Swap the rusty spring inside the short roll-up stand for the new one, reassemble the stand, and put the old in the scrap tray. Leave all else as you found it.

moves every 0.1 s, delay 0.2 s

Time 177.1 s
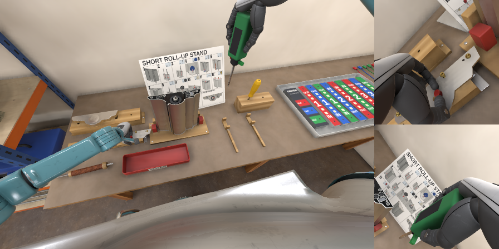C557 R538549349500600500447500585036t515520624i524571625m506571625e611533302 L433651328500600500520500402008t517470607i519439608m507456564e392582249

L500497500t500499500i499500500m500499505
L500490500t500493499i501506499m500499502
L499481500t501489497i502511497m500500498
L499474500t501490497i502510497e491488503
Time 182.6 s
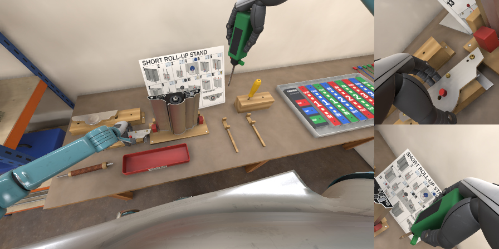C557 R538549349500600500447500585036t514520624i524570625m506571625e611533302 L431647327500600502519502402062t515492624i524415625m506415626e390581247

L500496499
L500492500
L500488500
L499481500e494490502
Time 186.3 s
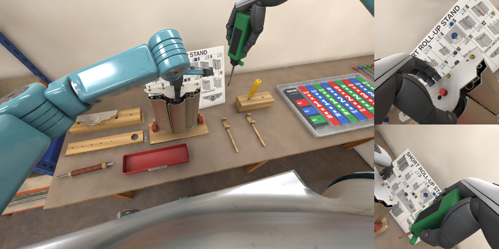C557 R538549349500600500447500585036t515520624i524571625m506571625e611533302 L491586342499600502521502402062t515492624i524415625m507415625e429553290

L500506500
L500507500500500500500
L500507500
L500506499
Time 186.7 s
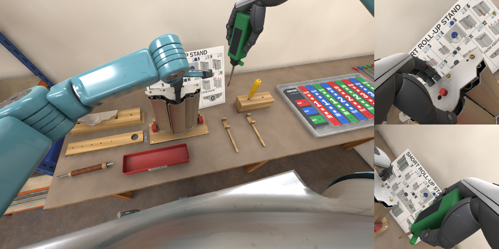C557 R538549349500600500447500585036t515520624i524571625m506571625e611533302 L491588342501600503522502403062t515492624i524415625m507415625e429554289

L500504499
L500503500
L500503500
L500503500
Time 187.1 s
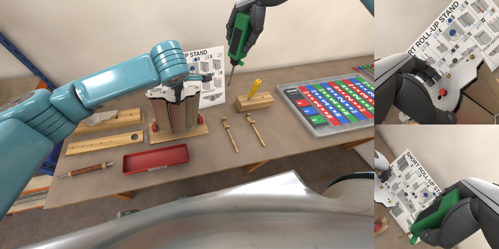C557 R538549349500600500447500585036t515520624i524571625m506571625e611533302 L491591342501600502522502402062t515492624i524415625m507415625e429556289

hold
hold
hold
hold
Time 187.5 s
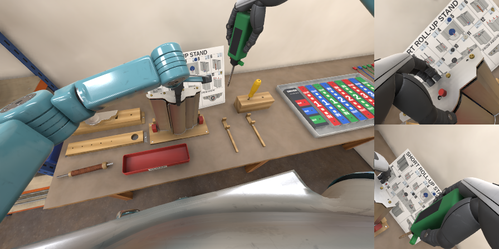C557 R538549349500600500447500585036t515520624i524571625m506571625e611533302 L491592342501600502522502402062t515492624i524415625m507415625e429556289

L499501500
L499501500500500501500
Rt502531491 L500501499
L500501500
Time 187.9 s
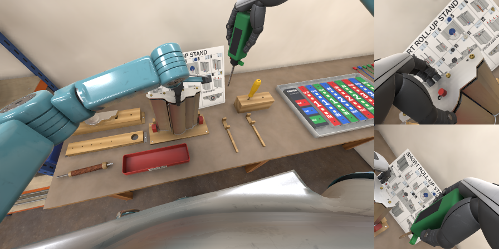C557 R538549349500600500447500585036t515520624i524571625m506571625e611533302 L491592342501600502522502402062t515492624i524415625m507415625e429556289

L500501500
L500501500
L500502499
hold
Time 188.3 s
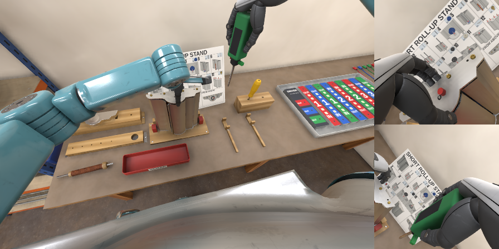C557 R538549349500600500447500585036t515520624i524571625m506571625e611533302 L491593342500600502522502402062t515492624i524415625m507415625e429556289

hold
hold
L500501500
hold
L500502500
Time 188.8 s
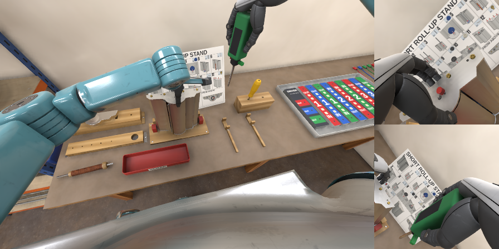C557 R538549349500600500447500585036t515520624i524571625m506571625e611533302 L491593342500600502522502402062t515492624i524415625m507415625e429557289

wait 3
L500500500t500496500i499501500m500502500
Lt501500500i500501500m500501500
Lt500501500i500499500m500499500
Lt500501500i500498500m500498500
Lt500502500i500497500m500497500
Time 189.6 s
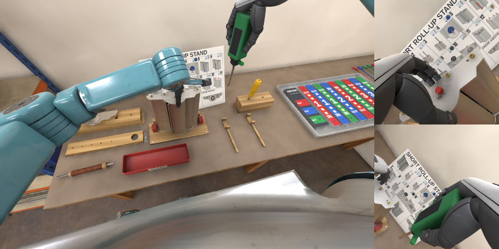C557 R538549349500600500447500585036t515520624i524571625m506571625e611533302 L491594342500600502522502402063t516493624i524415625m507415625e429557288

Lt500503500i500497500m500497500
Lt500505500i500494500m500495500
hold
Li500497500
hold
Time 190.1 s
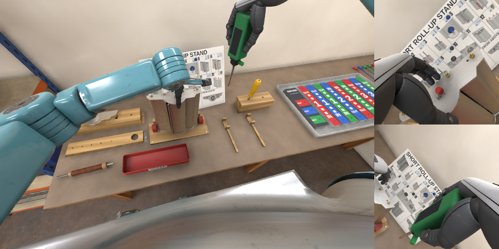C557 R538549349500600500447500585036t515520624i524571625m506571625e611533302 L491594342500600502522502402073t516497624i524409625m507410625e429557288

L500496500
L500490500
L499482499
L497475499500500498500e495487503
R495499499500501500500 L494474499501500494500t500499500i500501500e488489500
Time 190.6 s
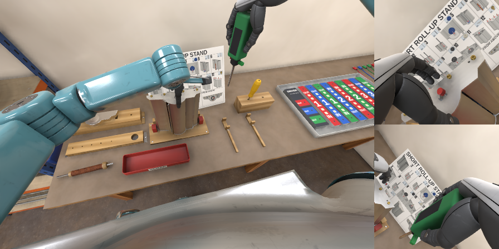C557 R538549349500600500447500585036t515520624i524571625m506571625e611533302 L491592342500600502522502402076t516499624i524408625m507408625e429556289

R487499499500502500500 L491477499502500490500
R476499498501504500500 L488481499503501487500
R466500496501506500500 L485484499503501484500
R461500496501507500500 L484486499503500482500
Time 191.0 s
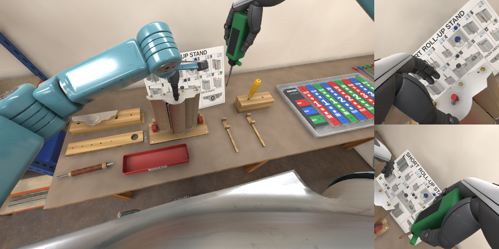C557 R535549349500600500449500586036t515520624i524571625m506571625e609533304 L489582342508600504522502402075t515498624i524408625m507408625e424553289

R459500496501507500500 L483487498503500481500
R459500496501507500500 L484487498504500482500
R460499496501507500500 L484487498504500482500
R460499496501507501500 L484487499504501482500
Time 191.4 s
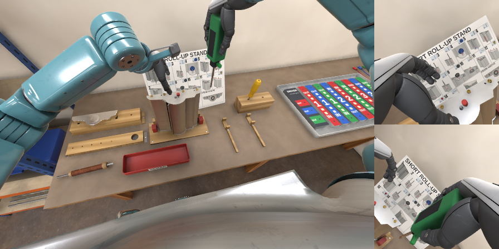C557 R519549347500600502457498590036t515520624i524571625m506571625e596531312 L484575341533594508522501402075t515498624i524408625m507408625e412558282

R459500496501508501500e460491512 L484488499503501482500
R459500496501507500500e457491510 L485488498503500481500
R460499496501507500500e457491507 L485488498504500481500e480512477
R464500497500506500500e462493504 L485488499504500482500
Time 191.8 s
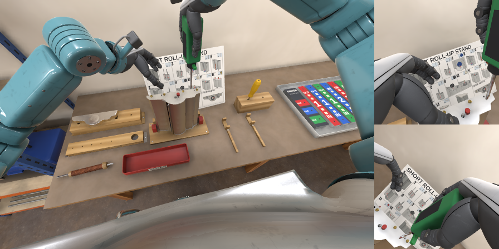C557 R502550346499600503468497595036t515520624i524571625m506571625e579528319 L478569341557581513521501402075t515498624i524408625m507408625e401564273

R472499497501505500500e471493501 L485487498504501482500
R483500498501503500500 L487490498503501484500
L490492499502500487500
L494496500501500492500
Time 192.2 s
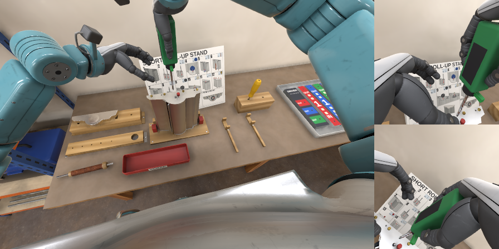C557 R487550344500600504477497597036t515520624i524571625m506571625e562525321 L472563340577561517521500402075t515498624i524408625m507408625e394569263

R501499501500500501500 L498498500501500497500
L500499500
hold
L500500500
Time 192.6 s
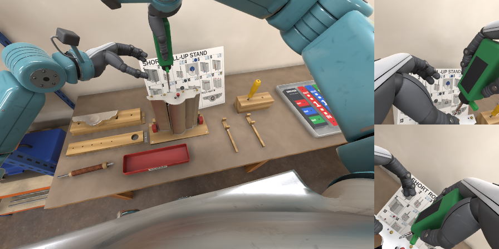C557 R485551344500600504478496597036t515520624i524571625m506571625e560526321 L469561340585550518521500402075t515498624i524408625m507408625e391572259

L505501501
L512502502
L521502504500499500500
L529503507
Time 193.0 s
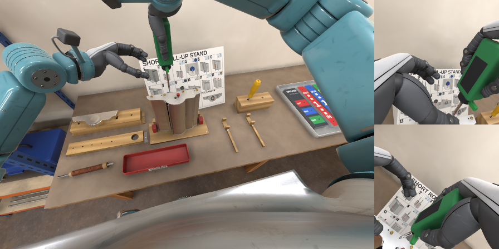C557 R485551344499600504478496597036t515520624i524571625m506571625e561526321 L470561341584550518521500402075t515498624i524408625m507408625e392572259

L529503509501499500500
L523503509501499500500
L513502509
L503501510500499500500
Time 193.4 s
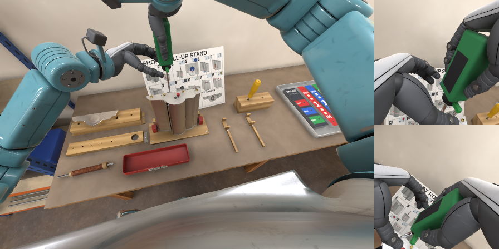C557 R485551344499600504478496597036t515520624i524571625m506571625e560526321 L480562343584550519522500402075t515498624i524408625m507408625e400575265

L499500509
L498500508
L498500505t500496500
R500499499
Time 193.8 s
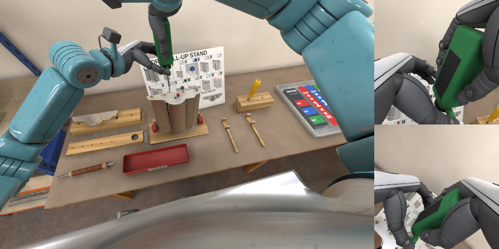C557 R485551345499600504478496597036t514520624i524571625m506571625e561526321 L484562347584550520523501403078t515501624i524408625m507408625e403575268

hold
Lt499497501
hold
L500500498t499496501
L499500494
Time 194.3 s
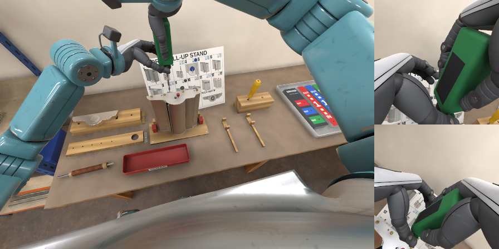C557 R485551344499600504478496597036t514520624i524571625m506571625e561526321 L483562349584550520523501403077t515500624i524408625m507408625e404575269

L493500489t500496500
L483500485t500498500
L473503486500503500500t500501500
L466508489500507500500
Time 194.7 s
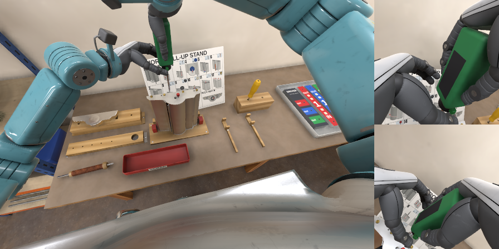C557 R485551344499600504477496597036t514520624i524571625m506571625e560526321 L481562345584550520523501403073t515496625i524408625m507408625e402575267

R496499500500498500500 L465513494500511500500
R489500499500495500500 L467518499499515500500
R480501498499490500500 L469521501499517500500
R472502498499485500500 L470522502500518500500
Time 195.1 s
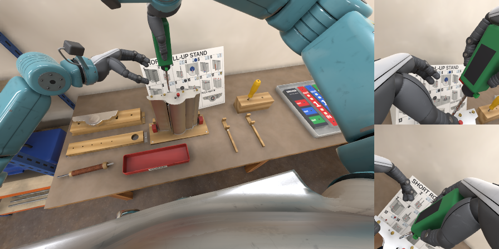C557 R483551344499600504475496597036t514520624i524571625m506571625e560526321 L467567341586551510511501401074t515497625i524408625m507408625e391574258

R469503498500484501500 L471523502500518500500
R472504498500485501500 L472522501500518500500
R480505498500489500500 L476519500500516500500
R488505499500493500500 L482514500500513500500
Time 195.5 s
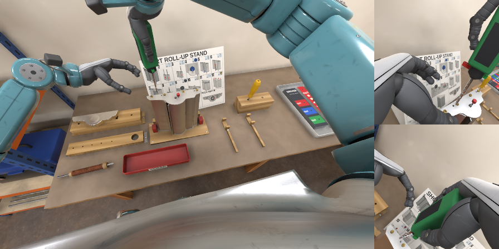C557 R472552343498600503456497590036t514520624i524571625m506571625e554527321 L454577341586550487485500401074t515497625i524408625m507408625e389573256

R494503499500496501500 L489510500500508501500
R498501499 L495504500501504501500
hold
R500499500 L500500500500500500500
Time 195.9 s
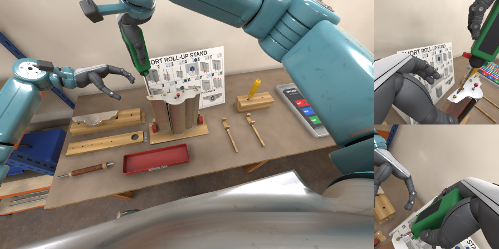C557 R467554343498600502447497585036t514520624i524571625m506571625e551529321 L447582341582550473469500405074t515497625i524408625m507408625e393573260

hold
R500500500
R500501501
R501502501
R501504501
R500505500
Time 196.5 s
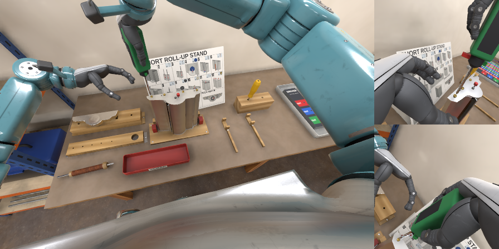C557 R467555343497600502447497585036t514520624i524571625m506571625e551530321 L447582341582550473469500405074t515497625i524408625m507408625e393572261

R500507500
R500507499
R500508500
R500509501
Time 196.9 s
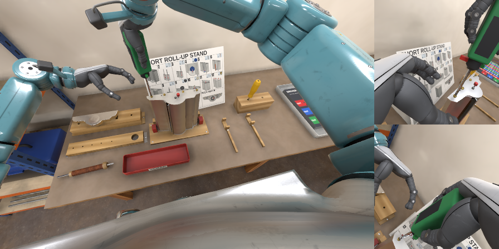C557 R467557343497600502447497585036t514520624i524570625m506571625e552531321 L447582341582550473469500405074t515497625i524408625m507408625e393572261

hold
hold
hold
hold
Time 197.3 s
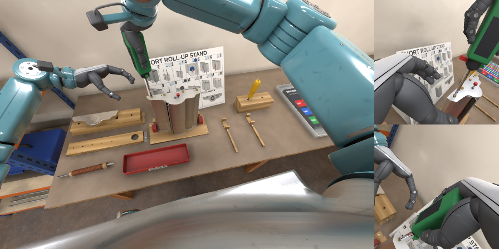C557 R467557344497600503447496585036t514520624i524570625m506571625e551531322 L447582341582550473469500405074t515497625i524408625m507408625e393573261

hold
hold
R500509500
hold
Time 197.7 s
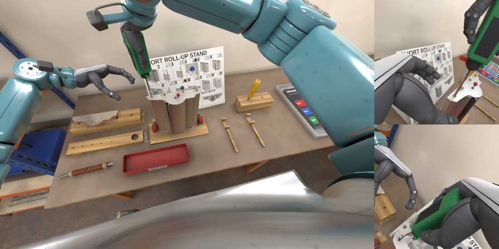C557 R467557344497600502447496585036t514520624i524570625m506571625e551531322 L447582341582550473469500405074t515497625i524408625m507408625e393573261

hold
hold
hold
hold
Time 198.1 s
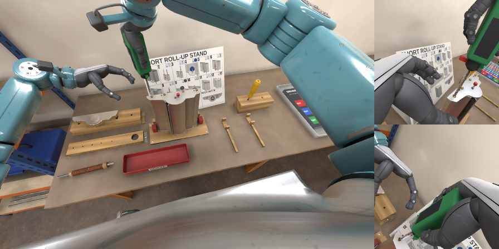C557 R467557343497600503447496585036t514520624i524570625m506571625e551532322 L447582341582550473469500405074t515497625i524408625m507408625e393572261

hold
hold
R501509501t505531491i498484496m499484494
hold
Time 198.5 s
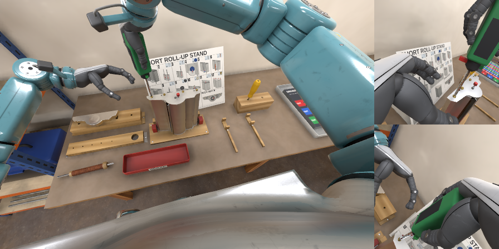C557 R467558343497600503447496585036t514520624i524570625m506571625e551532322 L447582341582550473469500405074t515497625i524408625m507408625e393572261

hold
hold
hold
hold
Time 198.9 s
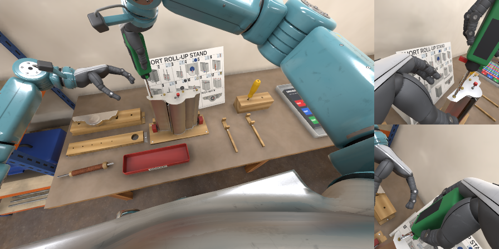C557 R467558343497600503447496585036t515520624i523571625m506571625e552532322 L447582341582550473469500405074t515497625i524408625m507408625e393572261

hold
hold
hold
hold
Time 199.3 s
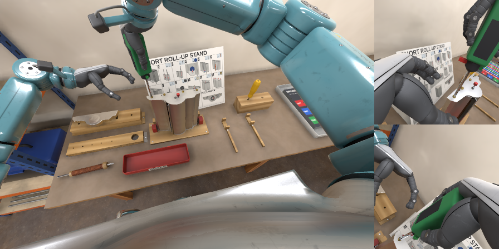C557 R467558343497600502447496585036t514520624i523570625m506571625e552532322 L447582341582550473469500405074t515497625i524408625m507408625e393572261

hold
hold
hold
Rt511530492m499481493
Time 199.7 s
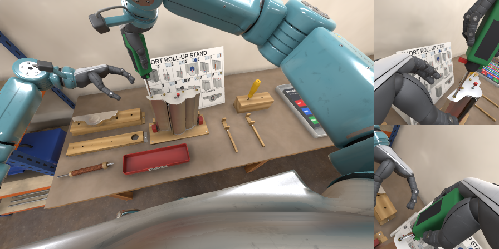C557 R467558343497600503446496584036t510521624i524570625m507572625e552532322 L447582341582550473469500405074t515497625i524408625m507408625e393572261

R501507502t514530492
Rt516530491
hold
Rt517530491m497480492
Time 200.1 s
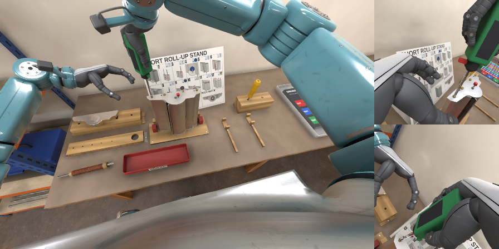C557 R466558343496600503446495584035t507521623i524569625m508573625e552532322 L447582341582550473469500405074t515497625i524408625m507408625e393572261

hold
Rt518530491i497485495
hold
Rt519531490
hold
R501507501500502498500
R501504501500496499500t520531490
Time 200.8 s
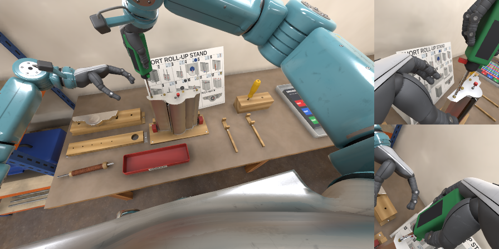C557 R466558343496600503445496584035t508521623i524569625m507573625e552532322 L447582341582550473469500405074t515497625i524408625m507408625e393572261

R501501501500490499500
R501498500499489499500
R500496500499490500500
R500495499500491500500
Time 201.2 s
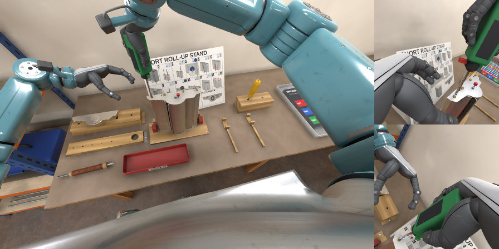C557 R467558343497600503438496578036t512521624i523570625m506573625e554533322 L447582341582550473469500405074t515497625i524408625m507408625e393572261

R499495499501491500500
R499494499501491501500
R499493499500492501500t509532490i498483495m500484494
R500493499500495501500e502496501
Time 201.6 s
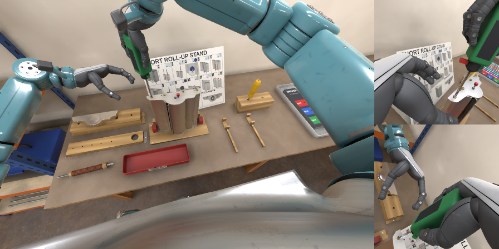C557 R467558343498600502426497567036t518520624i523571625m506571625e555534322 L447582341582550473469500405074t515497625i524408625m507408625e393572260

Rt505532490e503495500
hold
Rt503532490
Rt498532490i500484496m500486495
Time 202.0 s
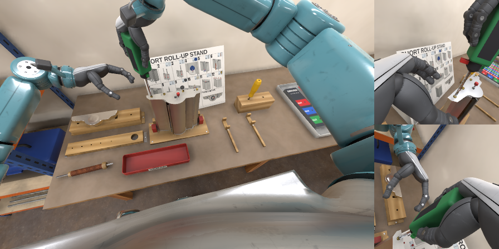C557 R467557343498600501420497560036t521519624i522571625m506569625e557533321 L447581340582550473469500405074t515497625i524408625m507408625e393572260

R499494499500497500500
R500495499500493500500
R500501500500491500500
R501502500500492500500
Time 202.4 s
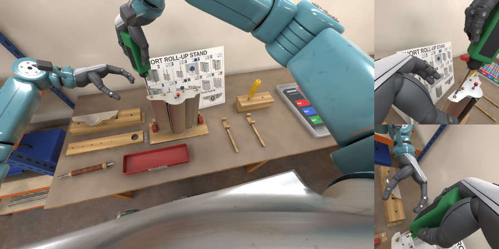C557 R467555343497600502419496558036t519520624i524571625m507570625e556533322 L447582341582550473469500405074t515497625i524408625m507408625e393572261

R501501500499495500500
hold
Rt502532490
hold
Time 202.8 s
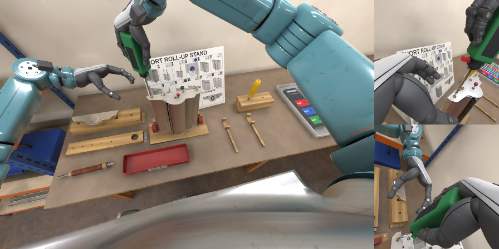C557 R467556343496600501413496549036t519520624i524571625m507570625e557534322 L447582341582550473469500405074t515497625i524408625m507408625e393572260

hold
R501497500500501500500
R502495500500502499500
R505494500501506499500
